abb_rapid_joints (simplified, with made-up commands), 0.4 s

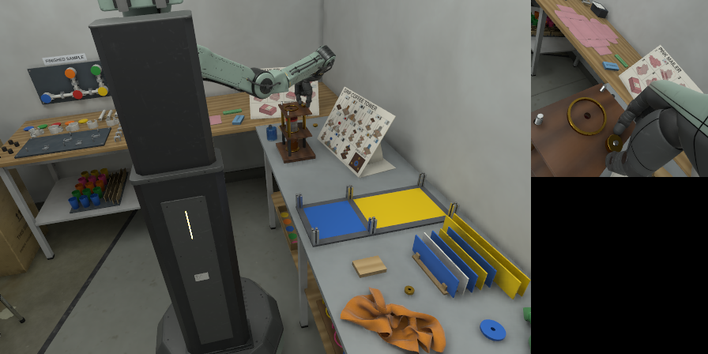R joints 65 52 48 37 -95 -79, 484 -561 260, 0 0 -100, 94 34 0, 17, tips 17 31 149, 24 80 150, 8 54 84, -13 51 75. Torso joints 726. Base. Camera -1051 -116 885, 83 -13 -54, -19 -98 -7
MoveAbsJ [64.5,52.4,48.3,36.9,-95.2,-78.9], v10, fine, tool0;
g_MoveTo 16.7;
Set_thumb [16.5,31.1,149.1];
Set_index [23.7,79.7,150.0];
Set_middle [8.2,54.2,83.6];
Set_ring [-13.3,50.5,74.7];
Set_torso [725.8];
Set_base [0.0,0.0,0.0];

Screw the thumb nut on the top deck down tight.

g_MoveTo 0.0;
Set_thumb [3.0,43.4,149.4];
Set_index [36.3,67.3,150.2];
Set_middle [8.2,54.1,82.8];
Set_ring [-13.3,50.5,74.0];
Set_base [-0.2,0.0,0.0];
